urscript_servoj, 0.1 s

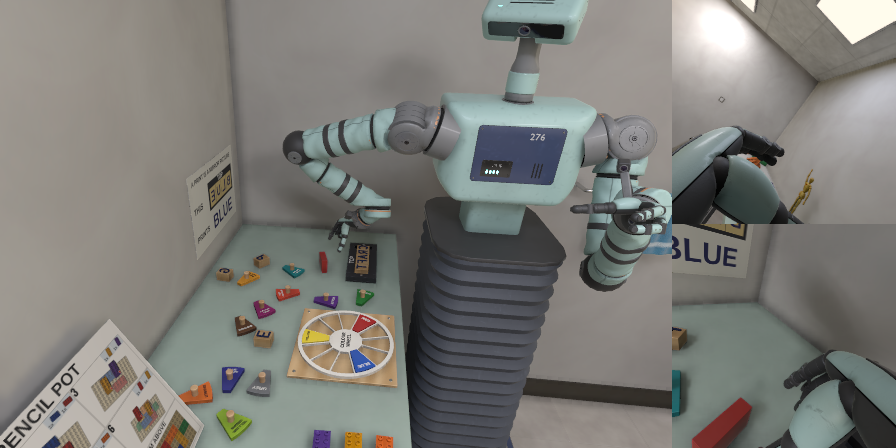R joints -24 76 -86 132 38 -116 -69, -146 -425 82, 21 -41 -89, -89 -45 0, 50, tips 13 -4 104, 13 82 106, 5 37 62. L joints 22 0 -13 129 35 -55 88, 456 8 480, 31 -95 4, -92 -31 -24, 81, tips 13 10 103, 18 -89 104, 3 -89 105. Torso joints 333. Base. Camera 1023 -324 710, -90 -8 -43, -10 99 3
servoj([-0.4238, 1.3263, -1.5084, 2.3063, 0.6650, -2.0188, -1.2038]) # right
rq_move(96) # right
set_thumb([0.013, -0.004, 0.104]) # right
set_index([0.013, 0.082, 0.106]) # right
set_middle([0.005, 0.037, 0.062]) # right
servoj([0.3793, -0.0044, -0.2339, 2.2571, 0.6161, -0.9573, 1.5330]) # left
rq_move(0) # left
set_thumb([0.013, 0.010, 0.103]) # left
set_index([0.018, -0.089, 0.104]) # left
set_middle([0.003, -0.089, 0.105]) # left
set_torso([0.333])
set_base([0.000, 0.000, 0.0000])

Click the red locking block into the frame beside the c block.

servoj([-0.4186, 1.2943, -1.4259, 2.2911, 0.8028, -2.0945, -1.0964]) # right
rq_move(95) # right
set_thumb([0.013, -0.003, 0.104]) # right
set_middle([0.005, 0.037, 0.061]) # right
servoj([0.3792, -0.0049, -0.2345, 2.2564, 0.6153, -0.9567, 1.5325]) # left
set_base([0.000, 0.000, 0.0003])
